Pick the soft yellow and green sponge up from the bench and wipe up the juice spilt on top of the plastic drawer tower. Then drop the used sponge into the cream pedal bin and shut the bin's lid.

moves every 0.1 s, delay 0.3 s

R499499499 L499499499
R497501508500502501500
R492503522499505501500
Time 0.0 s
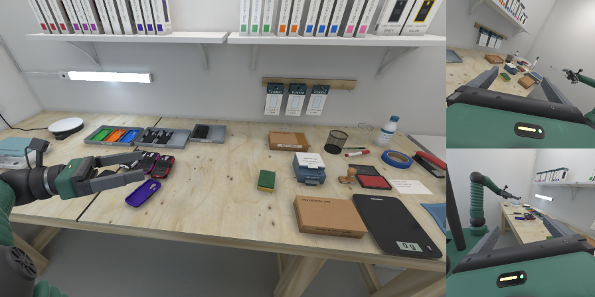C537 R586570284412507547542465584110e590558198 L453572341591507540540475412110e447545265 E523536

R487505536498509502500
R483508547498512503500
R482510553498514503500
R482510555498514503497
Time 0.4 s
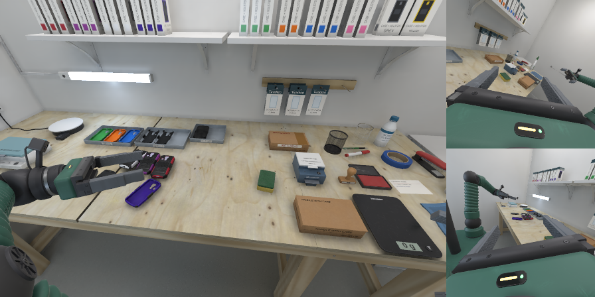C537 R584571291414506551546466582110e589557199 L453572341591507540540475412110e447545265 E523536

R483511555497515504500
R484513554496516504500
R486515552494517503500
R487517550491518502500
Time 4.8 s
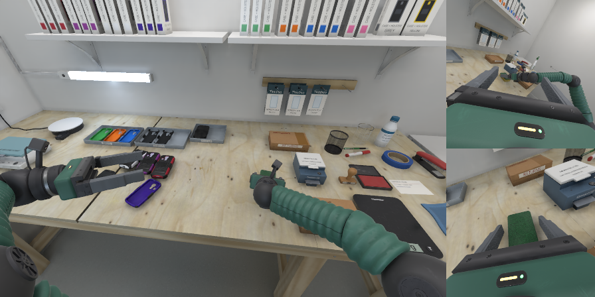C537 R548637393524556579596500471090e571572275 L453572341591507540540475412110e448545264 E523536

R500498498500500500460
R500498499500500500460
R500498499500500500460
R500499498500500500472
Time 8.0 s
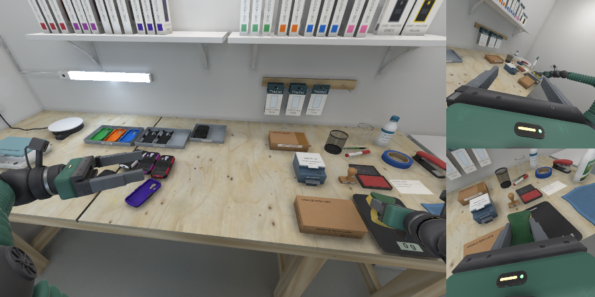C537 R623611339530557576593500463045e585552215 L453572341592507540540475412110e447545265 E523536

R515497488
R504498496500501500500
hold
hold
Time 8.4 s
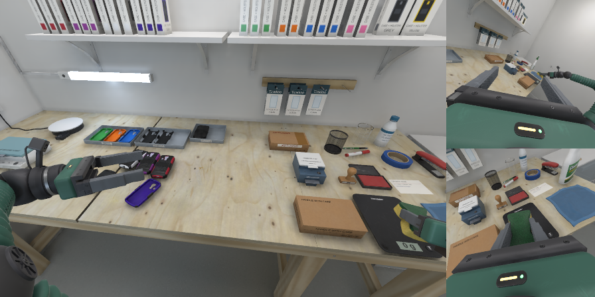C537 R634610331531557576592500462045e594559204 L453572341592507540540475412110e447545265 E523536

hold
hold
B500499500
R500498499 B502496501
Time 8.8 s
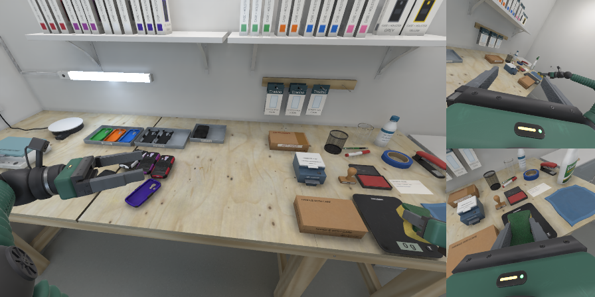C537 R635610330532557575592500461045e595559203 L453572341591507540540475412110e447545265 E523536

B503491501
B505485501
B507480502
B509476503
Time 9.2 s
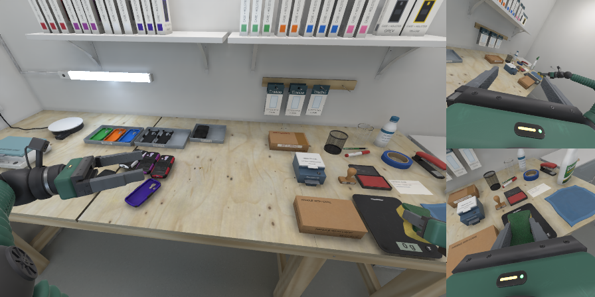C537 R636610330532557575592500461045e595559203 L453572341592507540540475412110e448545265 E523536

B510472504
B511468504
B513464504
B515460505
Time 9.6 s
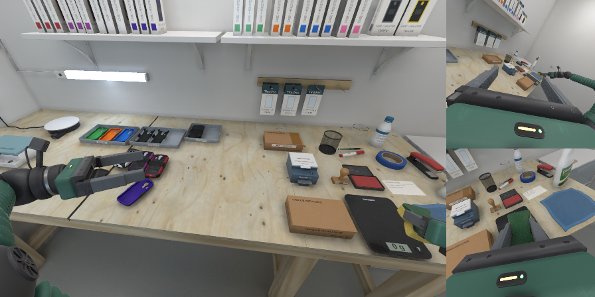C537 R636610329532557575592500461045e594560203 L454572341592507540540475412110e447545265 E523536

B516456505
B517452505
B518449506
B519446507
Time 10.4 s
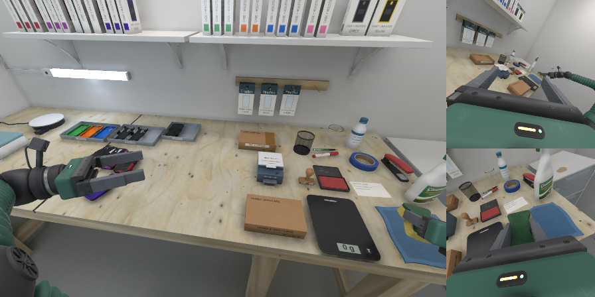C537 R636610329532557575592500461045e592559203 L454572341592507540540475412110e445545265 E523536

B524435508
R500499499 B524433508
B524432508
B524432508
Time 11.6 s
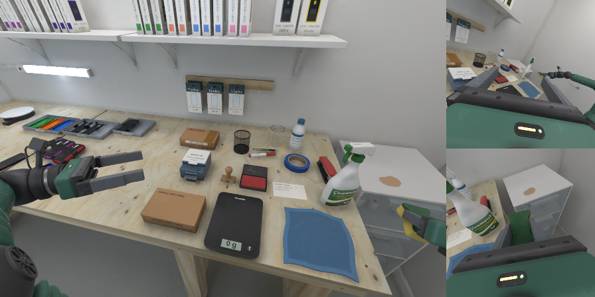C537 R635610330532557575592500461045e591559203 L453572341591507540540475412110e443545265 E523536

B521441507
B520444507
B519448506
B518451506
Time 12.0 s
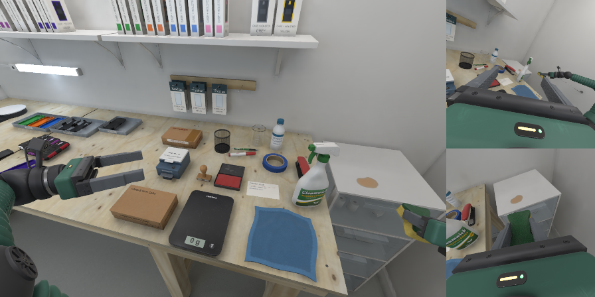C537 R635610330532557575592500461045e591559203 L453572341591507540540475412110e444545265 E523536

B517454505
B515457505
B514461505
B512466504
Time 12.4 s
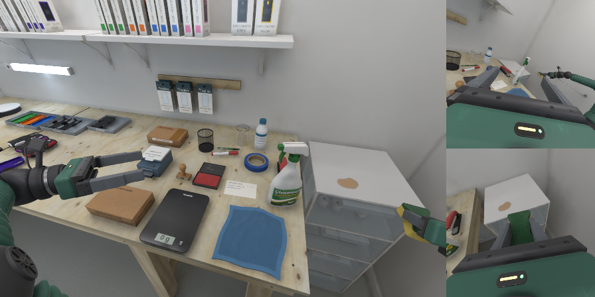C537 R635610330532557576592500461045e591559203 L453572341591507540540475412110e444545265 E523536

B511470503
B509474503
B508479503
B506484502
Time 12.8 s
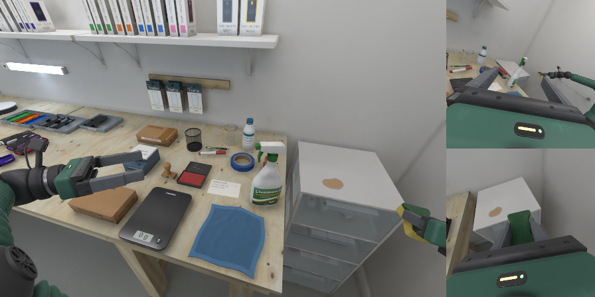C537 R635611330532557576592500461045e592559203 L453572341591507540540475412110e444545265 E523536

B504488501
B502493501
hold
hold
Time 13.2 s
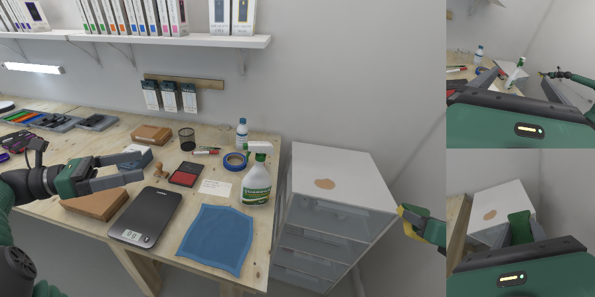C537 R635610330532557576592500461045e593559203 L453572341591507540540475412110e445545265 E523536

hold
hold
hold
hold
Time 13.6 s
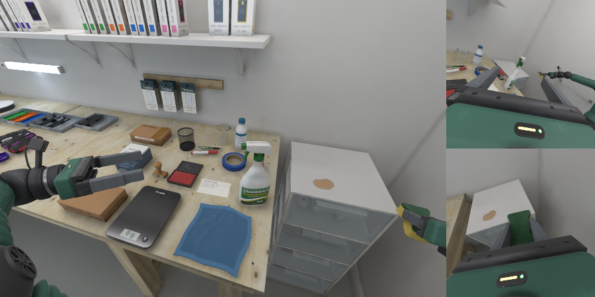C537 R635610330532557576592500461045e594559203 L453572341591507540540475412110e447545265 E523536

hold
hold
R497502511
R495506524500499500500
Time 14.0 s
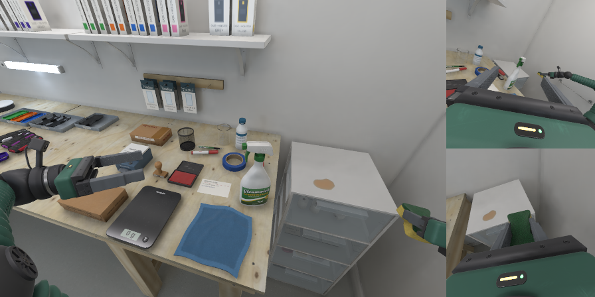C537 R635610330532557575592500461045e595559203 L453572341591507540540475412110e447545265 E523536

R493510536500498500500
R492512543
R491513547501498499500
R491512548501498499500
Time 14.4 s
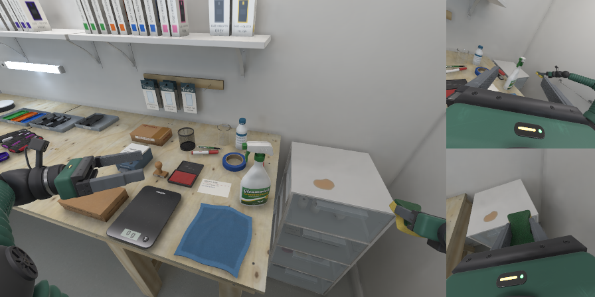C537 R634612337531558576592500462045e595559208 L453572341591507540540475412110e448545265 E523536

R491513547501498500500
R491513547501498500500
R491513547501498499500
R491513548501498499500
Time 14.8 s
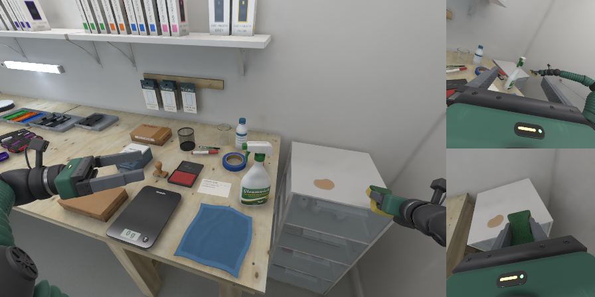C537 R631619356529557577594500465045e598560227 L453572341591507540540475412110e448545265 E523536

R492514546
R493515542501499499500
R495516536501499499500
R497518529
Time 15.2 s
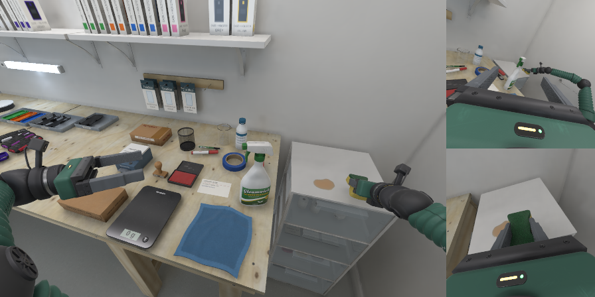C537 R627625377526557578595500468045e602569245 L453572341591507540540475412110e448545265 E523536

R500519521501499500500
R503520514
R504519510
R503516508
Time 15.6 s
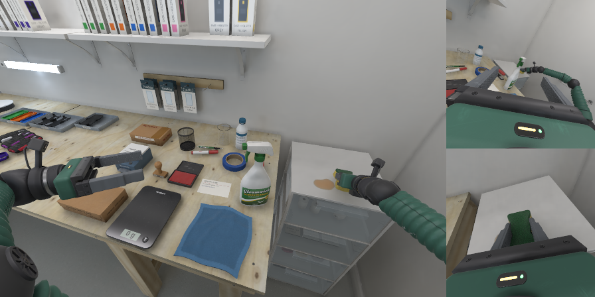C537 R625634391525557578595500469045e602580259 L453572341591507540540475412110e448545264 E523536

R502509504
hold
R500498499
hold
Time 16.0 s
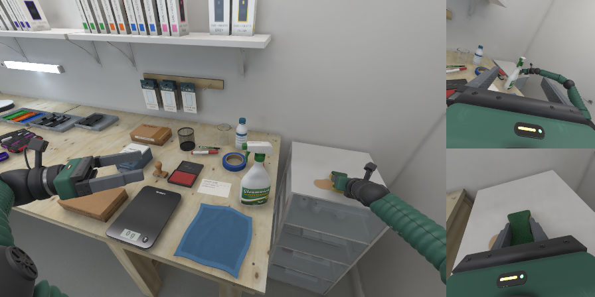C537 R626642396525556579595500470045e603586265 L453572341591507540540475412110e448545264 E523536

hold
R500499499
R498500499
R491501502
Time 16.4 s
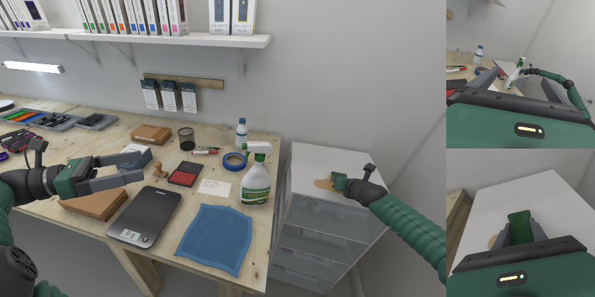C537 R626642396525556579595500470045e603587266 L453572341591507540540475412110e447545264 E523536

R483501505
R478500506
R476500507
R476500507
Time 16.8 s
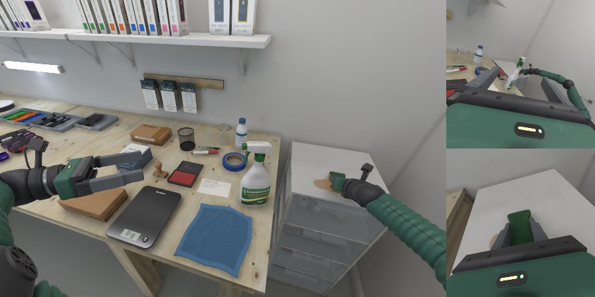C537 R624642397525556579595500470045e602587266 L453572341591507540540475412110e447545265 E523536

R476500507
R476500507
R477500507
R477500507
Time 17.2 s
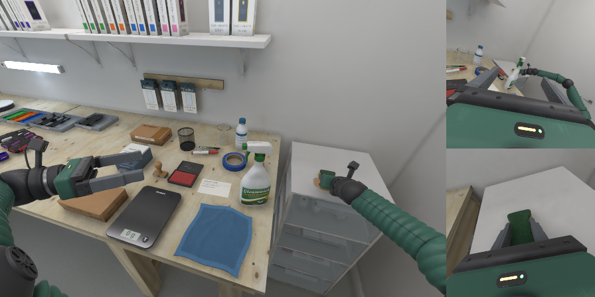C537 R614643400525556579595500470045e598585270 L453572341591507540540475412110e448545265 E523536

R478500505
R485499498
R495500490
R508500488
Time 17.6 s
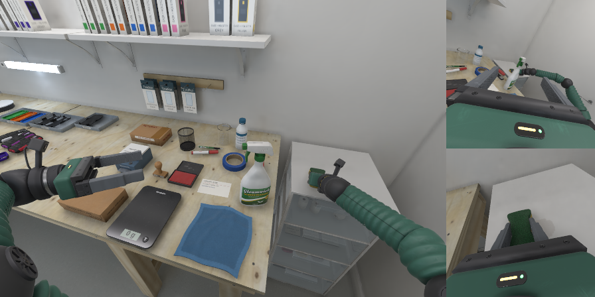C537 R606643403525556579595500470045e593585273 L453572341591507540540475412110e448545265 E523536

R519500489
R525500490
R527500490
R527500490
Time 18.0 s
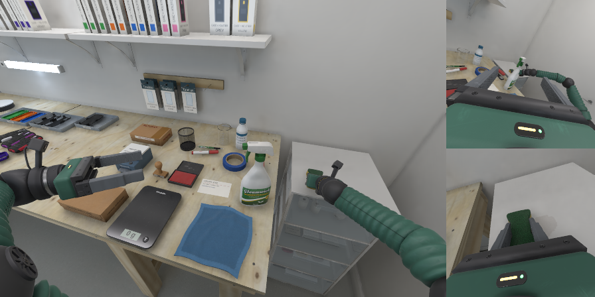C537 R604643400525556579595500470045e593583272 L453572341592507540540475412110e448545264 E523536

R526500490
R527500490
R527500490
R525501491
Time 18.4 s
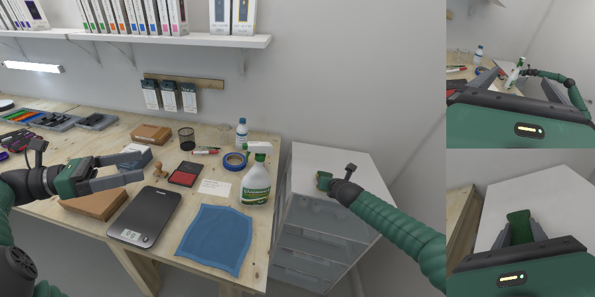C537 R614643397525556579595500470045e597582268 L453572341592507540540475412110e448545264 E523536

R523501492
R516500494
hold
hold
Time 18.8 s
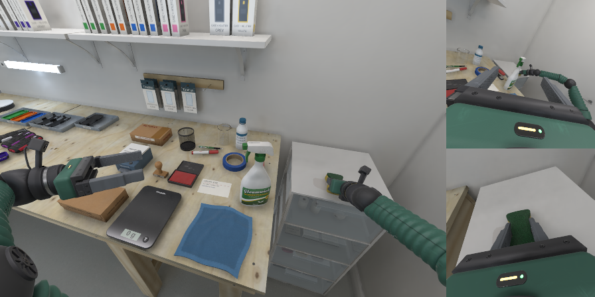C537 R623643394525556579595500470045e601583265 L453572341592507540540475412110e448545265 E523536

hold
R502487499
R503475497500501500500
R501467488500502500500
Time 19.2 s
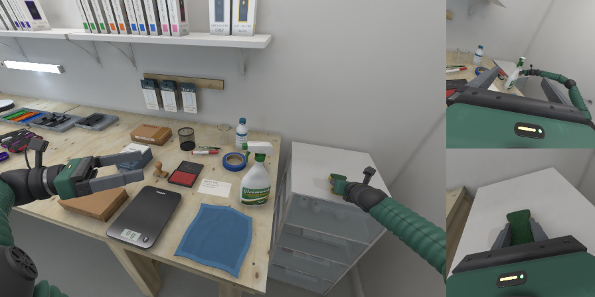C537 R625643393525556579595500470045e602584264 L453572341591507540540475412110e448545265 E523536

R499465476500503500500
R498470464500504500500
R497479454500506500500
R497485449499507500500
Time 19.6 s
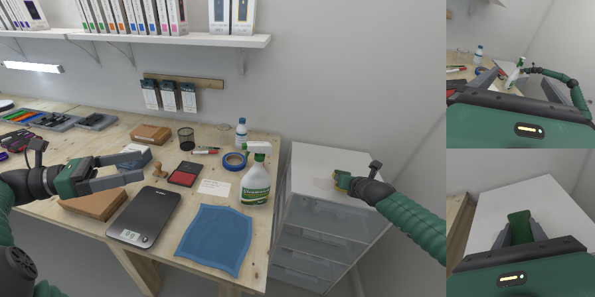C537 R625633390526556578595500468045e601580261 L453572341592507540540475412110e447545264 E523536

R497486449499507500500
R497487450499506500500
R497488453499506501500
R498490462499505501500
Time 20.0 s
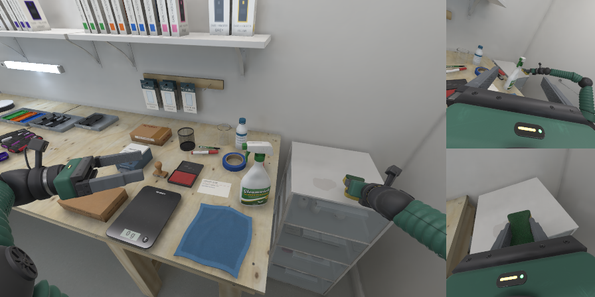C537 R624625372533556576592500460045e595564247 L453572341592507540540475412110e447545264 E523536

R498493472499504500500
R499497485
hold
hold
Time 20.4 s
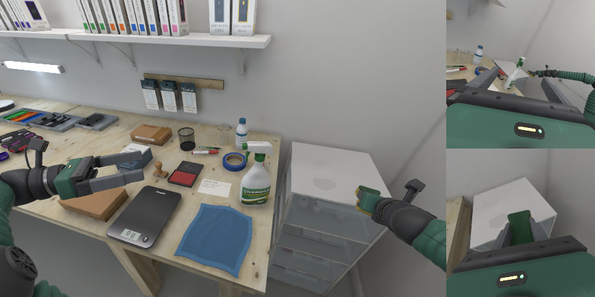C537 R623620354539556573588500453045e583552235 L453572341592507540540475412110e448545265 E523536

hold
hold
E498501
E482505
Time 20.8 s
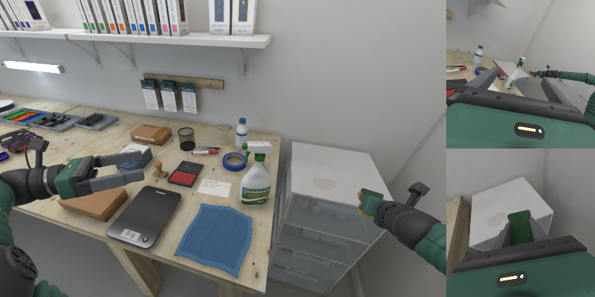C537 R623620352540557572588500452045e580551233 L453572341591507540540475412110e447545265 E523536

E453513
E419523
E391531
E376535
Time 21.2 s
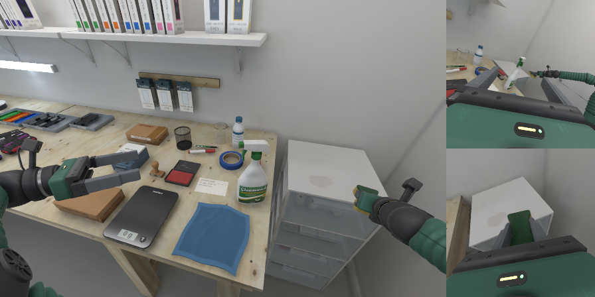C537 R618620357537557573590500456045e580550236 L449572339590507543544475414110e446545262 E521537

E376535
E392530
E423522
R501498499
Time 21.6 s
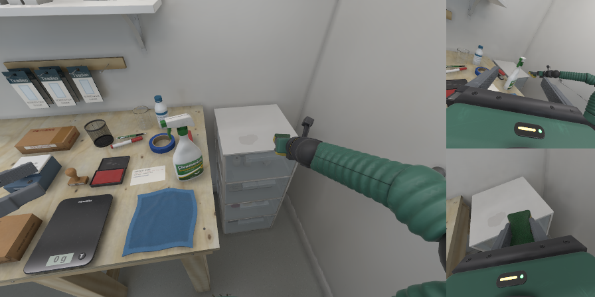C545 R550618397500557582600500500045e570548272 L407570305561507579578475442110e439543236 E494545

hold
hold
hold
hold
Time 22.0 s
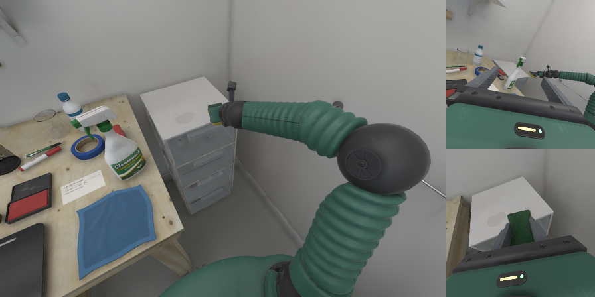C550 R495616405474557578595500532045e554547293 L389568272532507594592475470110e441541216 E476550

hold
hold
B498500498
B493501492
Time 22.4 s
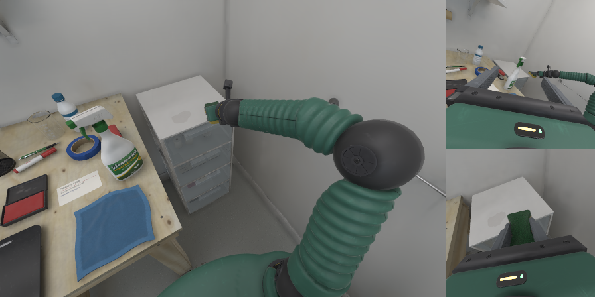C550 R493616405473557578594500533045e554547293 L388568271531507595592475471110e442541216 E475550

B484501483
B475502474
B467504464
B459505456
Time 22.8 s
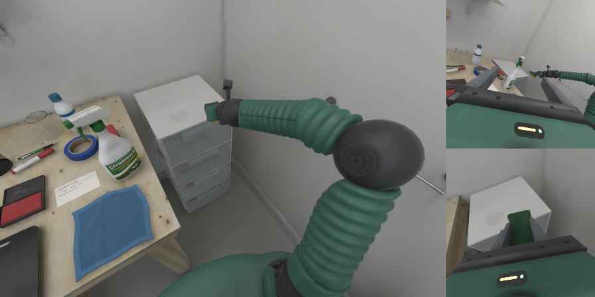C551 R493617404473557577594499533045e553547293 L389568270531507595592475471110e442541215 E475550

B452506449
B447507442
R501497498500500500500 B442508436
B438508432
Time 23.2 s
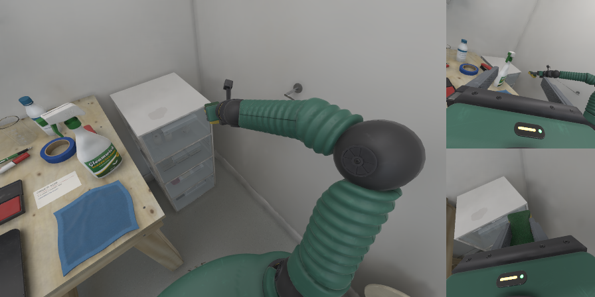C550 R493616404473557577594500533045e551546296 L389568270531507595592475471110e441541216 E475550

B435509430
B433509428
B432509427
R498498498 B433510427
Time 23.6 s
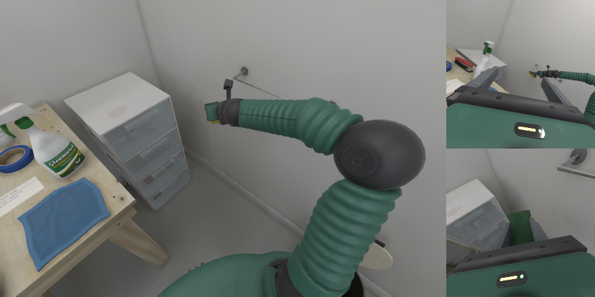C550 R493616405473557577594500534045e550547297 L388568270531507595592475471110e440541217 E475550

B436510429
B439509433
B442507438
B447506443
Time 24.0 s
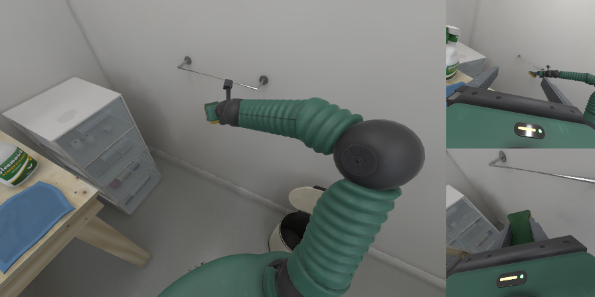C550 R492616405472557577594500534045e549547298 L388568271531507595593475471110e439541217 E475550

B454506449
B461505457
B469503466
B477502475
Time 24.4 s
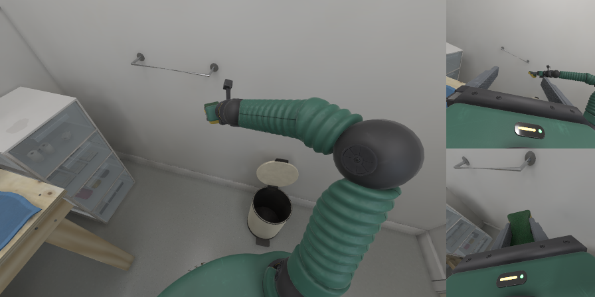C550 R493616405472557577594500534045e551547297 L388568271531507595593475471110e440541217 E475550

B485502484
B493501493
hold
hold
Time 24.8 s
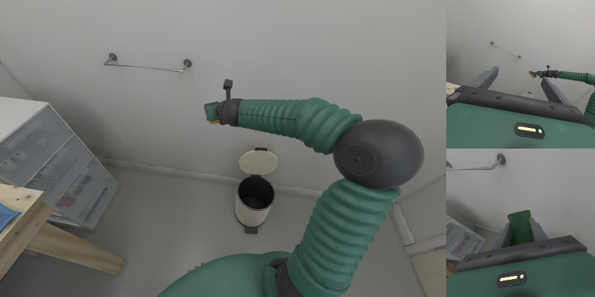C550 R493616405472557577594500534045e553547295 L388568271531507595593475471110e441541217 E475550

hold
hold
hold
hold
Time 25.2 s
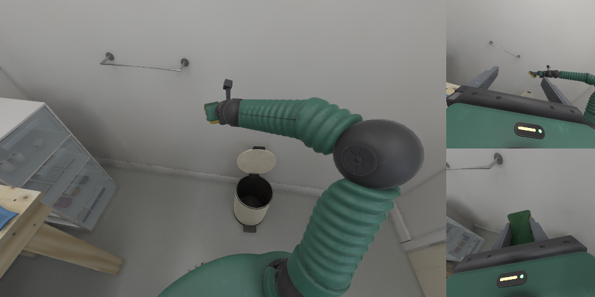C550 R493616405473557577594500534045e554547293 L388568271531507595592475471110e442541216 E475550

hold
R501500499 L501500499
R501506499e500508500 L501506499e500508500
R501514499e500517500 L501514499e500517500
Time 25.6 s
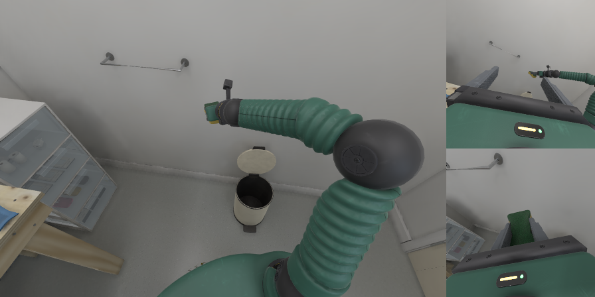C550 R493616405473557577594500534045e554547293 L388568271531507595592475471110e442541216 E475550

R501522500e500523501 L501521500e500522500
R501525500e499523502 L501525500e499522499
R501524499e499522502 L501524499e499522499
R500521499e500522501 L501521498e499521500
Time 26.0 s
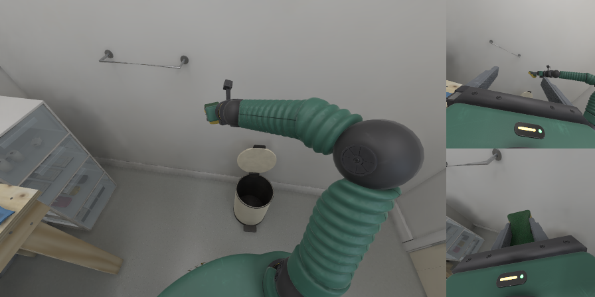C550 R493616405473557577594500534045e554546293 L388568271531507595592475471110e441540216 E475550

R500519499e500521500 L501519499e500521501
R500514499e501520498 L501514499e501521501
Re501513498 Le502513501
hold
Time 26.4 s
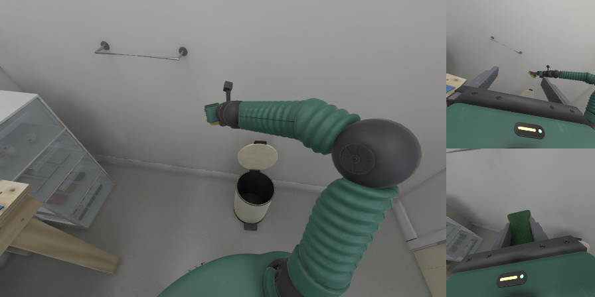C550 R493618405473557577594500533045e553546294 L388570271531507595592475471110e441540215 E475550

hold
hold
hold
R509513498500501500500 L501499500
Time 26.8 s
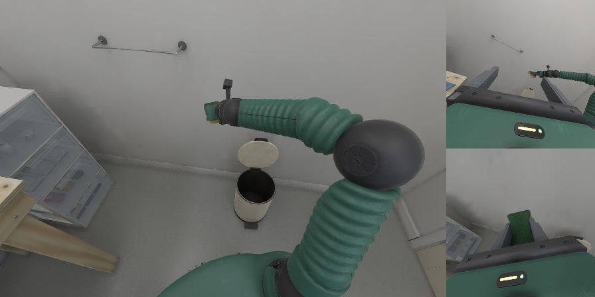C550 R493616405473557577594500533045e554547293 L388568271531507595592475471110e442541216 E475550

R517527497500503500500
R523538496499504500500
R526543495499505500500
R528546495499505500500e532520526
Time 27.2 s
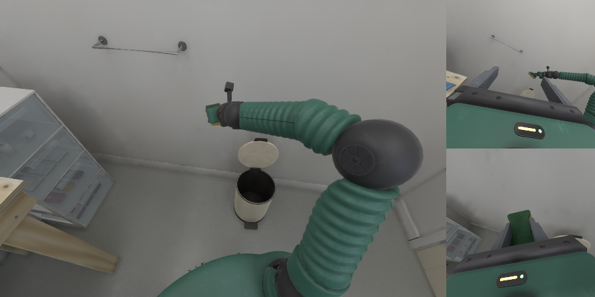C550 R494618405473557578594499533045e553547293 L388568271531507595592475471110e442541216 E475550

R528546495500505500500e534526529
R528547494500505501500
R528548494500505501500
R528548494499505500500
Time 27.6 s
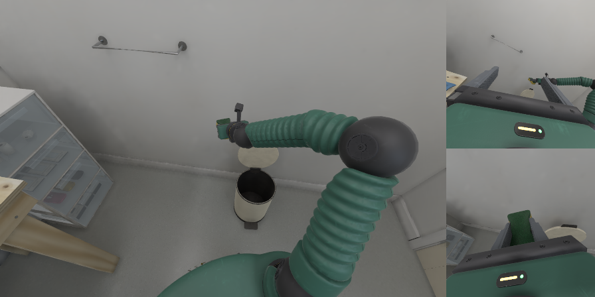C550 R506639403479559578597500526045e561552301 L388568271531507595592475471110e442541216 E475550

R528548494499505499500
R528548494499506500500
R528548494500506500500
R528548494500505500500
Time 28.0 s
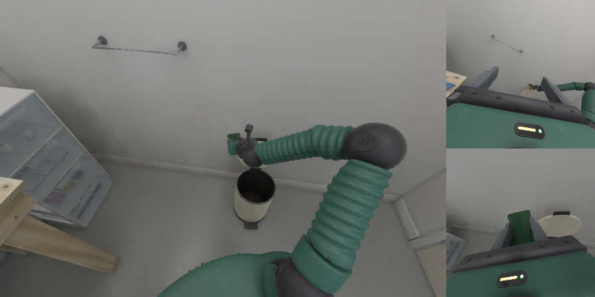C550 R517660401485559579598500518045e574565312 L388568271531507595592475471110e441541216 E475550

R528548494499505500500
R528548494499505500500
R528548494499505500500
R528548494499505500500
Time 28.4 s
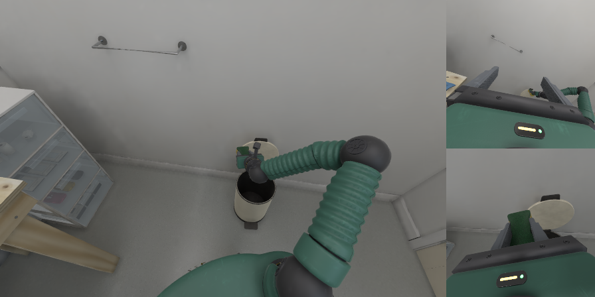C550 R529681398491560580599500511045e583582320 L388568271531507595592475471110e441541216 E475550

R529548494499506500500
R528548494500506500500e507540503
R526547495500505499500e506538501
R523547497499504500500
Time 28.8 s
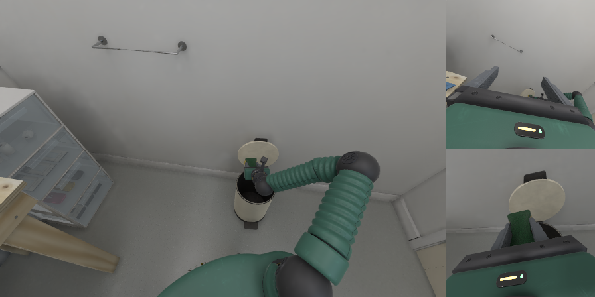C550 R541702396497561579600501503045e590600323 L388568271531507595592475471110e441541216 E475550

R521547499499504500500
R516546502500503500500
R510545505500502500500
R506543508
